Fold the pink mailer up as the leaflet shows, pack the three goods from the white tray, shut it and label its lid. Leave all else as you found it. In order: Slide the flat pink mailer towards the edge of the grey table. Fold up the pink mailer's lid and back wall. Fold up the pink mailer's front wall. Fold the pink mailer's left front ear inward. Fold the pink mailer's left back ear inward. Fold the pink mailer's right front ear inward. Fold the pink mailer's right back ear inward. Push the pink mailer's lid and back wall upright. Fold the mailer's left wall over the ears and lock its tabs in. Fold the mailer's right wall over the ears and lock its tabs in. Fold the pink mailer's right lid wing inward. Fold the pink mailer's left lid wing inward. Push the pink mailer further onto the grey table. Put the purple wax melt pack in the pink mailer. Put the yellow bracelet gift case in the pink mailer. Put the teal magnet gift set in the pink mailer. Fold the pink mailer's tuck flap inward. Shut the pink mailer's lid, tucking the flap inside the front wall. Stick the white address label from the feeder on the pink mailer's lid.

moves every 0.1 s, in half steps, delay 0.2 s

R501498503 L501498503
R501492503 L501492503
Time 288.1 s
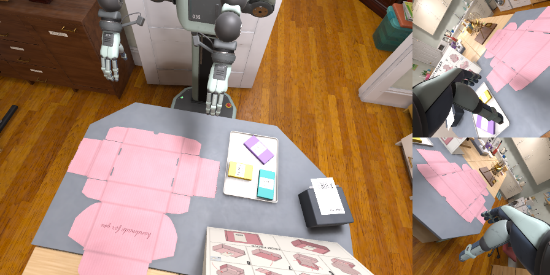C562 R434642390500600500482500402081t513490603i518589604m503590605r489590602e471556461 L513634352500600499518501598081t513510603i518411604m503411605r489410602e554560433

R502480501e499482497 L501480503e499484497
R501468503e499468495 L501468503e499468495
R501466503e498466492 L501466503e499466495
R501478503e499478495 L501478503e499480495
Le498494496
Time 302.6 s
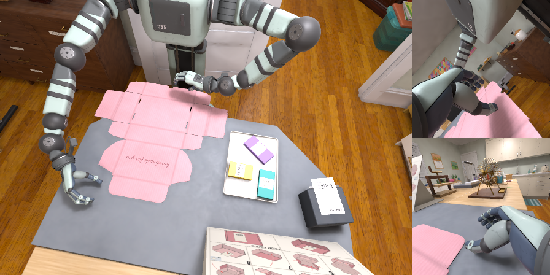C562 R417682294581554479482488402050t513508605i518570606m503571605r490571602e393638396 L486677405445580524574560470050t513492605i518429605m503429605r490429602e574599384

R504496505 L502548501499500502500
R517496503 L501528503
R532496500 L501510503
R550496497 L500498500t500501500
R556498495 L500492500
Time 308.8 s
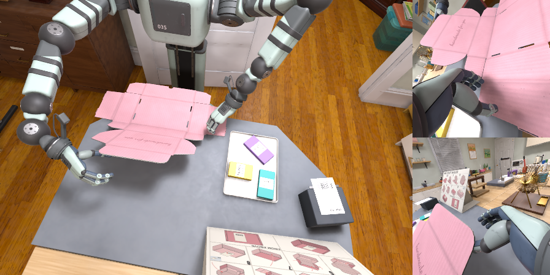C562 R437651304582555519522500402050t513508605i518570606m503571605r490571602e395616392 L521685360500600501577500564054t512494605i518428605m503427605r490427602e576580397

Li500498500m500498501
hold
hold
hold
Rt500501500 L502500501500500500500
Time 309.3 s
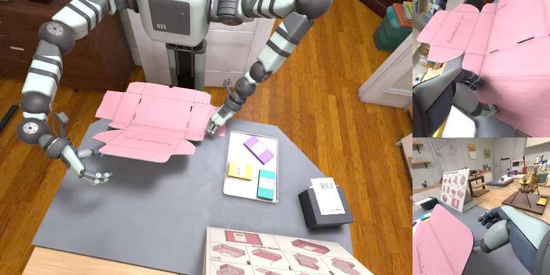C562 R436651304582555519522500402050t513508605i518570606m503571605r490571602e395617392 L521688360500600500577500564054t513495604i518428605m504428605r490427602e577582395

Li500498501m499498502
L500502500
Rt501500500 Li500501500m499498501
Rt500499500
L499498502500500500500
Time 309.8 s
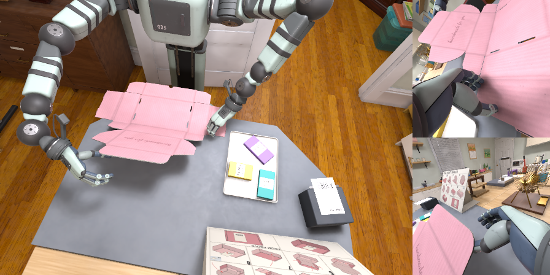C562 R436651304582555519522500403049t512508604i518570606m503571605r490571602e395617392 L522688360500600499577501564054t513494604i518426606m504428605r490427602e577582395

hold
hold
hold
Lm500499500
R502494508 L501504503t500502500i500498500m500497500r500498500
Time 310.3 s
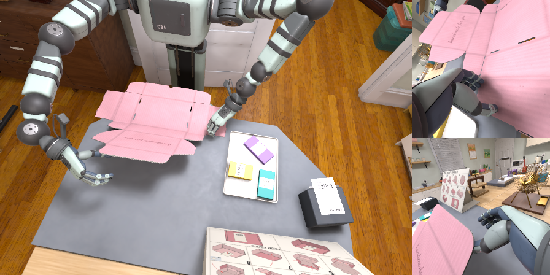C562 R437651304582555519522500403050t512508605i518570606m503571605r490571602e395616392 L522688360500600499577501564054t513494604i518428605m503427606r490427602e577582396

R509480517500502500500 L504514505501500498500
R514466531500504500500 L506520506i500498500m500496500
R516450548t501500500 L506520506504500498500t500502500
R519442564 L508520507m501495500
R520436578 Lt500503500
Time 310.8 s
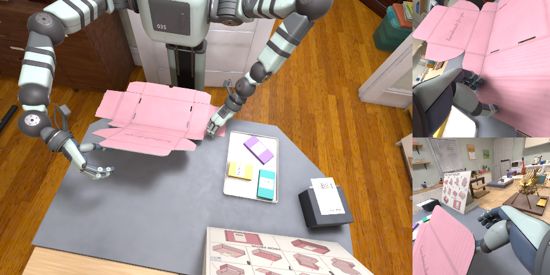C562 R439646309582555517521500402050t512508604i518570606m503571605r490571602e389612395 L521688360500600499577500564055t512494604i518426605m503427605r489425602e577582395

R521436593 Lm501495501
R523442610
R525456618
R526476623500496500500e450490575 Lt500504500m500495501
R528494624501492498500e455506571
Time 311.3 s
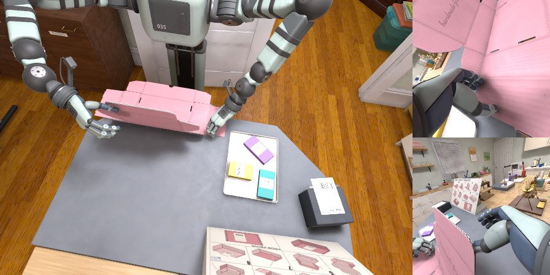C562 R444630334582555516520500402050t513508604i518570606m503571605r490571602e372597413 L521688360500600500577500564056t512494604i518426605m503426604r489425602e576582395

R527502622503490499500e461514565 L506520506t500505501m500495502
R527512614502486501500e469516554
R524534603498478499500 Lm501494502
R524560587495470497500 Lt501505499
R521582567488460493500t499499500 Lt501508499m501494501
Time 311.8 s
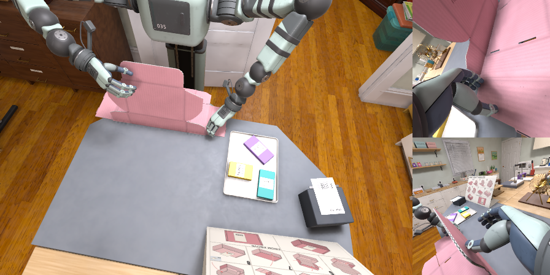C562 R450630367580555523529499404049t513509604i518570606m503571605r490571602e360598432 L521688359500600500577500564056t512495605i518426605m503427605r489425602e576582394

R515594538483460490500 Lt501501499i500502500m500499500
R505600499483474490500 Lt501494500i500505500m500501500
R500596477484486491500 Lt500496500i500503500
R499582474488492493500t498498500 Lt500496500i500502500m500500501
R501564482490496494500 Lt500498500i500501500
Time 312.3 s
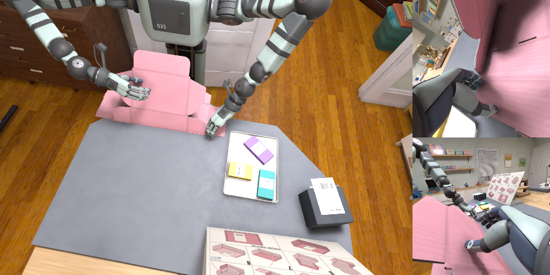C562 R453654377575554539554485417049t514509604i518570606m503571605r490571602e359608430 L521688359500600500577500564056t512495604i518426605m503427604r489425602e576582394

R503544490491500495500 Lm500499501
R505526496
R505512499498500499500 Lt500499501i500500501
R502490501502500501500t498498500
R500454504507502504500 Lm500499501
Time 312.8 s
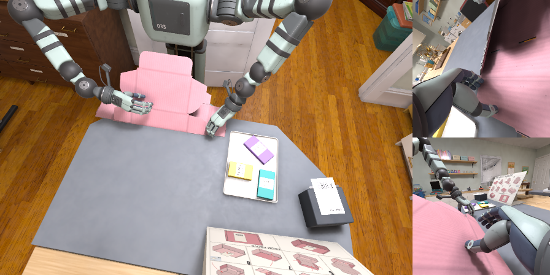C562 R453667373576553537556476420050t513508605i518570606m503571605r490571602e362616423 L521688359500600500577500564056t512495604i518426605m503427604r489425602e576582394

R500416509509504508500e488462530
R501390514515508511500
R498380499518514513500 Lt500499500
R490394453521524512500 Lt501497500i500501500
R479424407517530510500t501499500 Lt501496500i500502500
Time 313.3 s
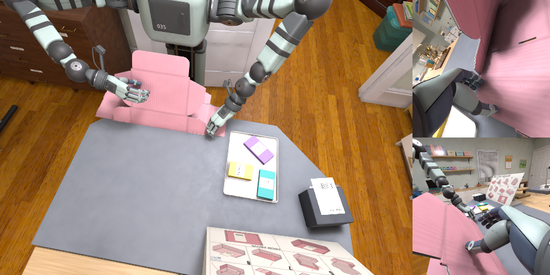C562 R452648375575554539553487416050t511507605i518570606m503571605r490571602e359609429 L521688359500600500577500564056t512495605i517426606m503427605r489425602e576582395

R473460381510528506500 Lt501498500
R471490373505522503500t501500500 Lt501499500i500502500
R468508371502518501500t501501500 Li500501500
R467528373500516500500 Lt501500500
R463556375500512500500
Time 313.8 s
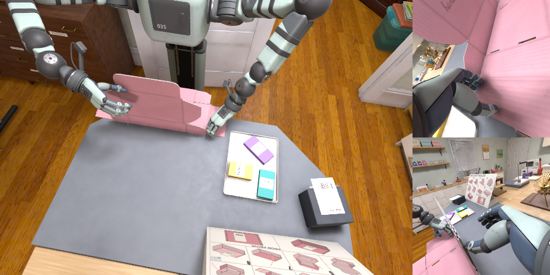C562 R445634347579555527532500405051t512507605i518570606m503571605r490571602e365598422 L521688359500600500577500564056t512495604i517426606m503427605r489425602e576582395

R457572397500508500500
R439568442499508502500
R416552486497510501500 L510504506
R384538510498510499500 L514466503503496499500
R373522529499512506500 L514426492504484505500t500501500i500499500
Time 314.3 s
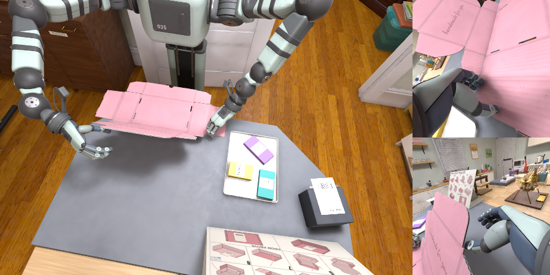C562 R431649322581555519523501403050t513508605i518570606m503571605r490571602e376607406 L521688359500600500577500564056t513495604i518426606m504426605r489425602e576582395

R385504556500518525500e450466571 L509404480511458518500i500499500
R414490582500522541500e449440593 L508404470516436528500m500499500
R441486607500524548500 L505406455517430531500
R466488624502524549500 L503414446516436528500
R491494624502524549500 L499434453513452521500
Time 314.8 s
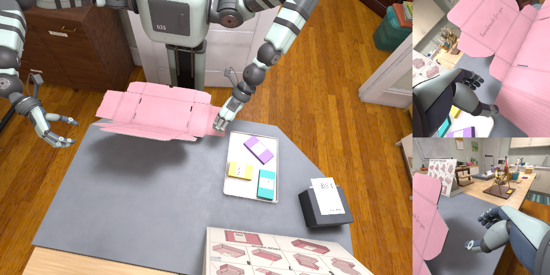C562 R402652335570571506506502400050t513508605i518570606m503571605r490571602e363602423 L523667354483598506549503587057t513495604i518425606m503426605r490425602e578572408

R509500618502524549500 L498456467508468514500
R515500591501518538500e490504554 L500480484505484507500
R513500563501512526500 L500494496501494503500
R507500532501506514500
hold
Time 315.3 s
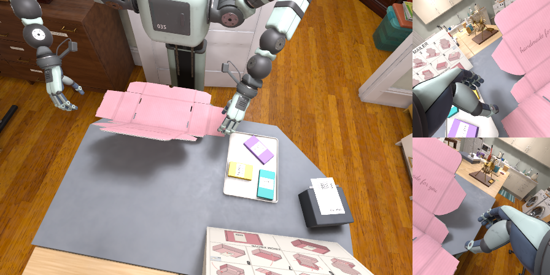C562 R400652364537593494484500401050t513508605i518570606m503571605r490571602e355597451 L523654344466594506518500598058t513495604i518425606m503425605r490425602e575565413

hold
L501500503
hold
R502498504
L502498504
L502498504
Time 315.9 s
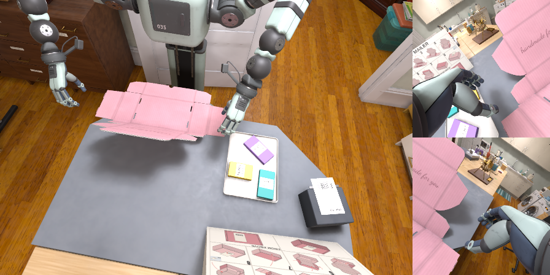C562 R400652366533594494482500402050t513508605i518570606m503571605r490571602e355597453 L523654344466594506518500598058t513495604i518425606m503425605r490425602e575565413

L502498504
hold
hold
L501500503 B499500500
B492500500
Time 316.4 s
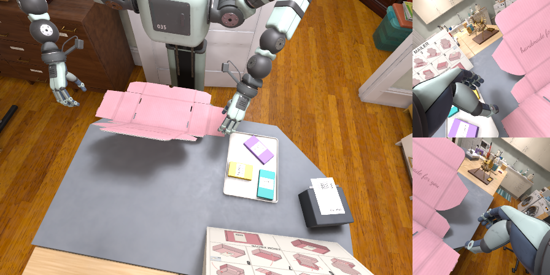C562 R401652366533594494482500402050t513508605i518570606m503571605r490571602e355597453 L523654345466594506518500598058t513495604i518425606m503425605r490425602e575565413

B479501499
B465501499
B453501499
B445502498
B443502498
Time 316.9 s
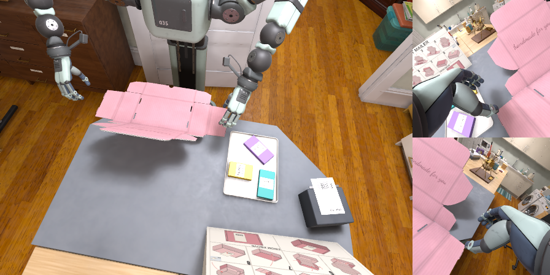C562 R403653377533594494482500402050t513508605i518570606m503571605r490571602e357598462 L525654355466594506518500598058t513495604i518425606m503425605r490425602e577565422

B444502498
B448501498
B457501499
B470501499
B485501499
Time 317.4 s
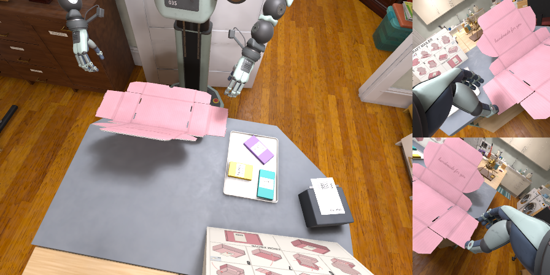C562 R408652405533594494482500402050t513508605i518570606m503571605r490571602e363597491 L530654383466594506519500598058t513495604i518425606m503425605r490425602e582565450

hold
hold
hold
hold
hold
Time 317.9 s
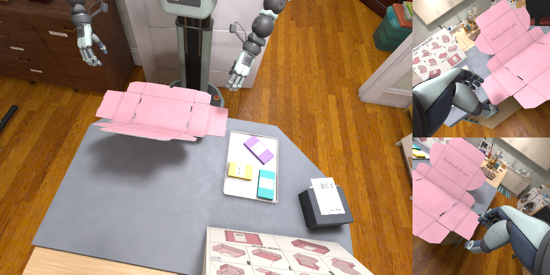C562 R409653412533594494481500402050t513508605i518570606m503571605r490571602e365597500 L531654389467594506519500598058t513495604i518425606m503425605r490425602e584565458

R502496508
hold
hold
hold
R506500497499494502500i500501500m500501500r500501500 L500502507496504500500t500499500i500499500
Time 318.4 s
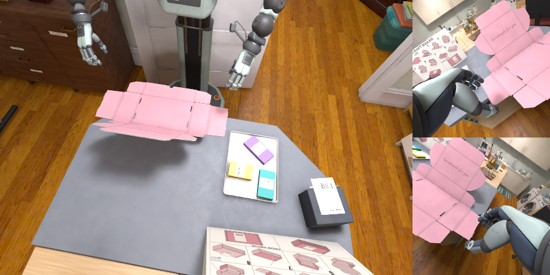C562 R409652413533594494481500402050t513508605i518570606m503571605r490571602e365597500 L531654390466594506519500598058t513495604i518425606m503425605r490425602e584565458

R535510474496468507500t500496500i500505500m500504500r500504500 L498516536476524505500t500496500i500502500m500504500r500504500
R566520445492438514500t500494500i500506500m500506500r500506500 L490532561456546509500t500495500i500506500m500505500r500505500e562550517
R584524430490426517500 L481544565446556510500t500495500i500509500m500505500r500505500e545554494
R588526426488422516500t500497500 L471548559444556509500t500495500i500503500m500505500r500505500e532566463
R589526429488422516500 L455550550446556510500t500496500i500504500m500505500r500505500e525584440
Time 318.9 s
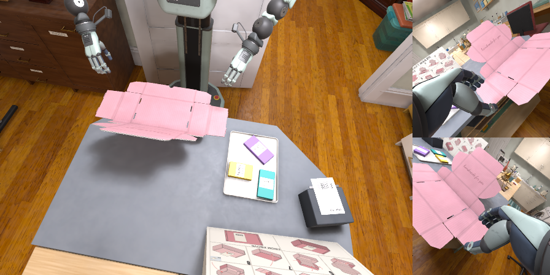C562 R418655405527596500513496401058t512504605i518575606m503575605r490575602e367593491 L529659399463593493541523589051t513492604i518429606m503429605r490429602e592571461

R588522435488424516500 L446550543448554510500t500496500m500501500e527606441
R583516444489434515500 L441546535457544507500t500487498i500508499m500503499r500502500e526612455
R575510453491446511500 L439540530468530507500t499499500i500501500m500501500e510598458
R569510459491450511500 L433538529474526506500e484582443
R559516462494452510500 L427542523476524505500e448566417
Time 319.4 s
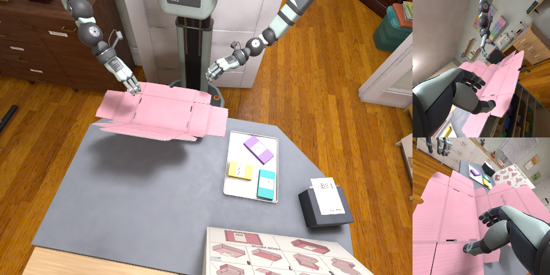C562 R439661388511599504569495428062t512502605i518576606m503577605r490577602e385588461 L517671408450583475569555548039t513486604i518435606m503433605r490434602e600595449

R549524466494450510500 L415546520476524505500i500499500e423566405
R536550472495462509500 L411548518484518504500
R524580482 L414546513
R511588493 L426538504
R503576499498500499500 L440528496
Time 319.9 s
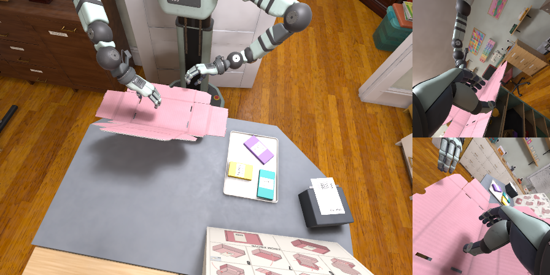C562 R456671377499600501594501467062t512502605i518576606m503577605r490577602e405592444 L494685414441575470573565518040t512487604i518435606m503434605r490434602e586615428

R501558503 L459516491
R501542503 L478508490
R501524503 L491504495
R497518505i500501500
L499500497
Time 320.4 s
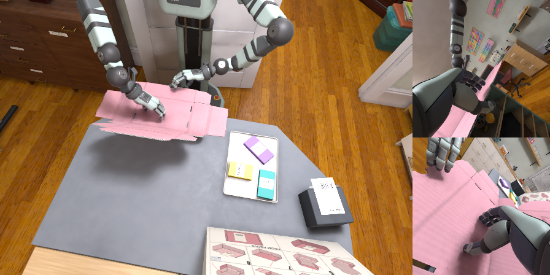C562 R457687376500600500594500467061t512502605i518576605m504576605r490577602e408604439 L482691411441575470573565518040t512487604i518435606m503434605r490434602e573624420

hold
Ri500502500m500502501
hold
Rm499502501
L499500497
Rt501501500i499503500m499503501
hold
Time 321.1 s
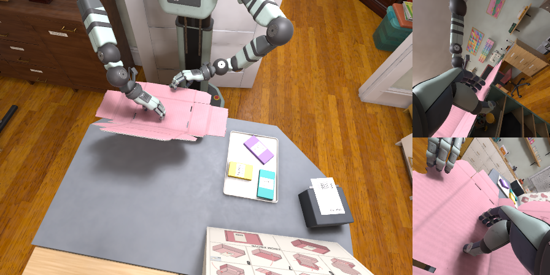C562 R457687376501600499594499467061t512502605i518576606m504576605r490577602e408604439 L482691411441575469573565518040t512487604i518435606m503434605r490434602e572624420

hold
R498522503m499503501 L497488489
R498526503i500503499 L497476477
Rm499504501 L497462477
R497528505 L497450477t499499500
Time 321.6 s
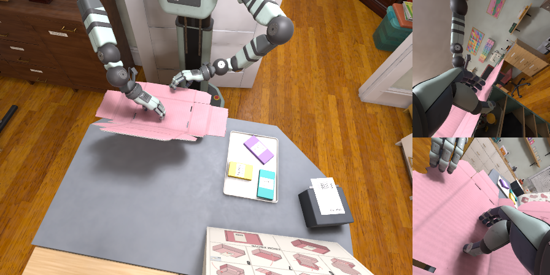C562 R457687376501600499595499467062t513501604i517576606m504575605r490577602e408605438 L481689409441575469573566518040t513487604i518435606m503434605r490434602e572623420

Ri500499500 L494444474t497497500
Rm500506502 L492446470t496495500
Rt500503500 L490452462t495493500
Ri500498500 L490462453t494492500
Rm500507502 L490474446t494492499
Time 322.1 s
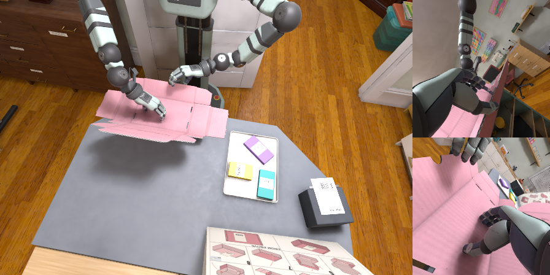C562 R457687375500600498594499467063t513501604i517578605m503575604r490577602e409605438 L480676403441575469573566519045t516491605i518435606m503434605r490434602e574611421

Rt500503501i500498501 L488486440t494492499
L488498440t494493499
Rm500507502 L487508442498500499500t494494499
L488516452
L492520461t494495499
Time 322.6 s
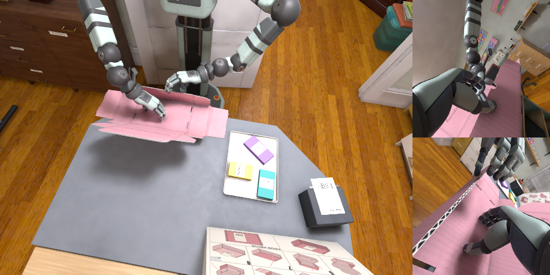C562 R457687375501600498594499467062t513502604i517577606m503576605r490577602e409605438 L478672389441575470573566519041t514487605i518435606m503434605r490434602e571606420

Rm500508502 L495516476500500500500
Ri500500499
Rm501508502 Lt496500500
Lt496501500
Rt500503500 L500502496t497503500i500499500r500499500
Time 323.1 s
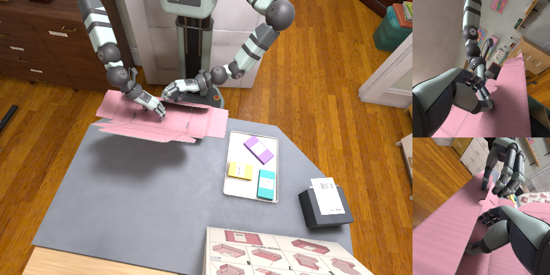C562 R457687375501600498594499467061t513502605i517576605m503576605r490577602e409605438 L477675383441575470573565519036t511483604i518435606m503434605r490434602e567608418

Rm500509501 L505502491500502500500t497507500i500496500m500496500r500496500
L510502494500504500500t497513500i500492500m500493500r500493500
R498528508 L516490521t496519500i500490500m500490500r500490500
L518482554t497524499i500489500m500489500r500489500
Rt499502500 L518492573t499524497i500489500m500489500r500489500e534492517
Rt499501501 L516508576502498501500t500522494i500491500m500488500r500491500e532510513
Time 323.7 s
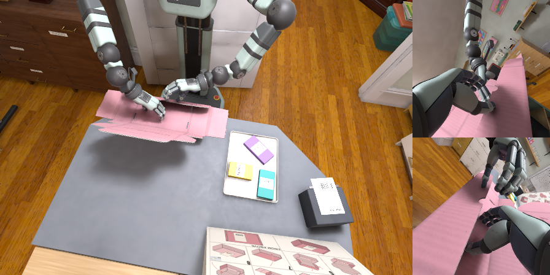C562 R457687375501600498594499467061t513503604i517577605m504577605r490577602e408605438 L478674385440575471574566517051t510491605i518428606m503428605r490428602e569607419

L514514552516490500500t502510498i500491499m500489500r500492500e520510509
L514514524532482500500t503499501i500494499r500494500e518498508
L525508496548474500500r500495500
Rt499501500 L539502481559468501500t502496502
L551500471562464501500
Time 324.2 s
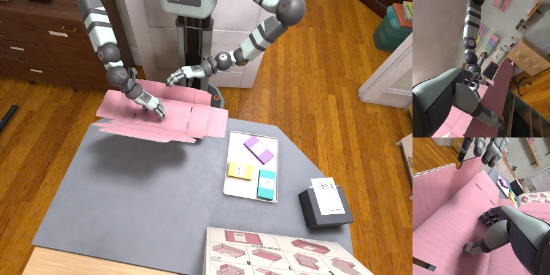C562 R457687375500600498594499467061t513502605i517577605m503576605r490577602e409604438 L483675400442578475572563531081t511515601i518413605m503411606r489413602e576607423

Rm500509501 L558502467563464499500
L561502466560464500500
L560506468556462500500
Rt499501499 L565518470545458498500
Rm500510501 L569528472532454497500
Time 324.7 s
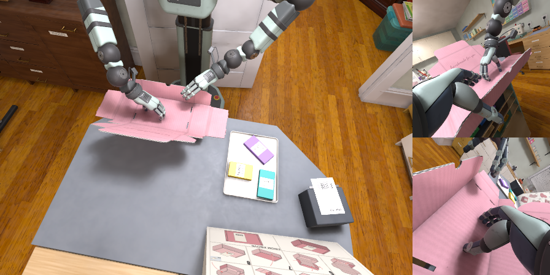C562 R457687375500600498594499467061t513502605i517577605m503576605r490577602e409604438 L497675394444583503551531580081t513511603i518411604m503410606r489410602e583596430

L560532472525452496500
L543530469523456497500
Rt498501500 L515518449514472496500
L488506433
L463502440501502498500
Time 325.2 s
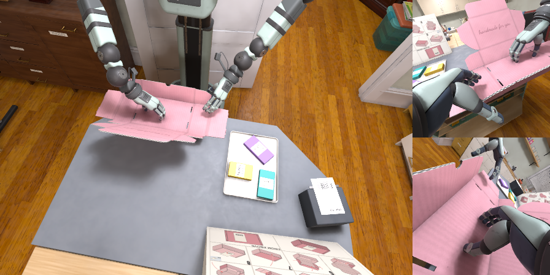C562 R457687375501600498594499467062t513502604i517577605m503577605r490577602e408605438 L513681388442582506516504599081t513511603i518411604m503410606r489410602e586594433

L448502459500506500500
Rt498500501 L436500484499506497500t500499500
L426500504500502493500
L423500514498500487500e433490476
Rm500511501 L437500513499500490500e443488483
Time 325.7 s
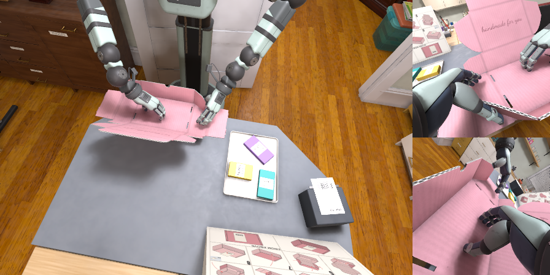C562 R457687375501600498594499467062t513502604i517577605m503577605r490577602e408604438 L506683374443582506510500599081t513511603i518411604m503410606r489410602e573593425

L505502499501500505500t507497502e511506501
L581502484502500520500t507498501e586528526
R500528507503500502500 L624498481504506532500e624550545
L621492482504512537500t501500500
L584494465502510524500t499501500
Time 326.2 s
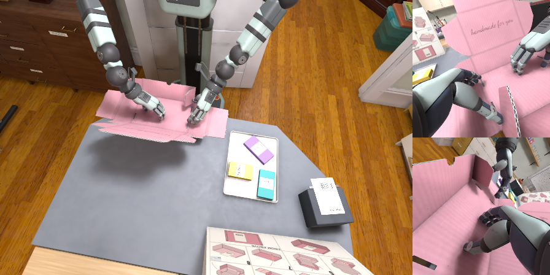C562 R456687375500600499594499467061t513504605i517577605m504578605r490577602e409604438 L500683374443582507512499599081t513510603i518411604m503410606r489410602e571594424

L543498441t498501500
L513502420
Rm500512501 L498502407
L486502411
Rt499500499 L474500428
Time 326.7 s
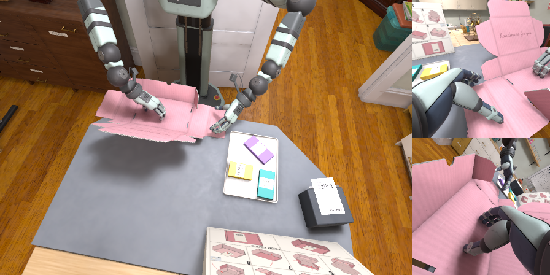C562 R457687375500600498594499466062t512502605i517577605m503576605r490577602e408604438 L520681362430571513518500598081t513510603i518411604m503410606r489410602e583603427

L451500461
Rm500512501 L432500498
L448500530
Rt498500500 L471498550
L491500560
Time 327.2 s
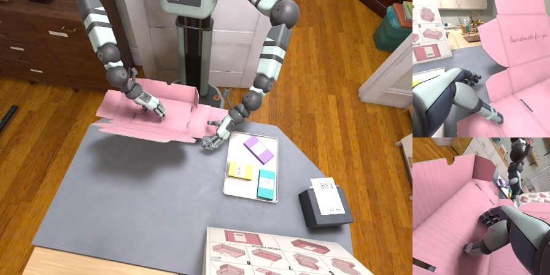C562 R457687375501600498594498467062t513502604i517577605m504576605r490577602e408604439 L510681348430570513518500598081t513510603i518411604m503410606r489410602e570609419

L496502564501500498500
L478504570500502491500
Rt498500501 L456502569498502480500i500502501
L435504550494500474500i500502501
L419506530495500469500e422468479
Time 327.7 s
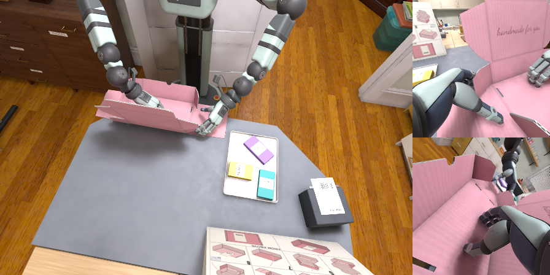C562 R457687375501600498594498466062t513502604i517577605m504576605r490577602e408604439 L504681364432572512518500598081t513510603i518410604m503410606r489410602e574601423

L413508515496502470500t501501500i501504502e403472477
L416508510496502475500e397474483
L447506516497500485500e433484492
L483502518i501500500e479492500
Rm499511500 L499500490t501500500e492502498
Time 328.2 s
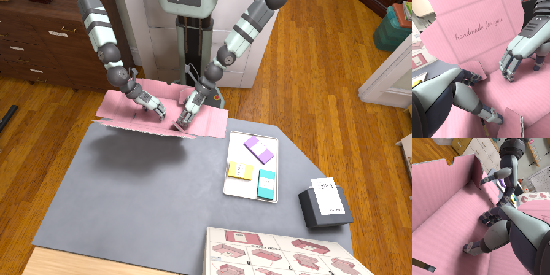C562 R457687375501600498594499466062t513502605i517577605m504577605r490577602e408604438 L485683372453588509518500598081t512511603i517413605m503410606r489410602e554591419

Rm499510500 L505500464i500499500e494512494
L534498473i499497499e524504502
Rt499499499 L569496500501500503500e563496515
Rt499499500i500499501m500506501 L596490504503500518500e605512526
Rt500504500i500497501m500499500 L601486496507500532500
